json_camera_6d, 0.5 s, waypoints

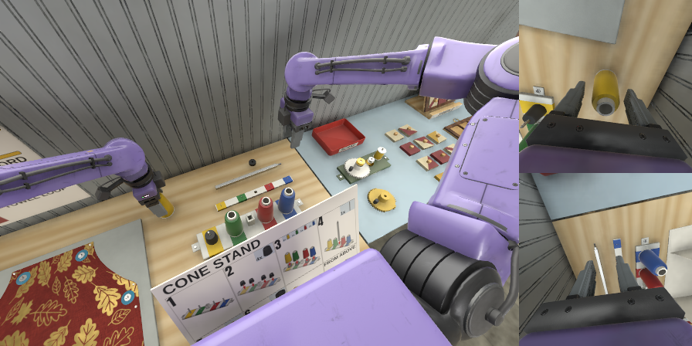R 97 -105 651, 0 59 81, 42 73 -53, 38. L -305 86 641, 0 59 81, -42 -73 54, 72. Base. Head -25 54. Camera 636, 0 -59 -81
{"right": {"position": [0.097, -0.105, 0.651], "rotation": [0.907, -0.340, 0.249, 0.421, 0.733, -0.535], "gripper": 0.038}, "left": {"position": [-0.305, 0.086, 0.641], "rotation": [-0.907, 0.338, -0.250, -0.420, -0.731, 0.537], "gripper": 0.072}, "base": [0.000, 0.000, 0.000], "head": [-0.436, 0.942]}

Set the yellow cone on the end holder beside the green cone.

{"right": {"position": [0.098, -0.105, 0.650], "rotation": [0.907, -0.340, 0.249, 0.421, 0.733, -0.535], "gripper": 0.038}, "left": {"position": [-0.305, 0.085, 0.640], "rotation": [-0.907, 0.337, -0.250, -0.420, -0.731, 0.537], "gripper": 0.033}, "base": [0.000, 0.000, 0.000], "head": [-0.435, 0.941]}
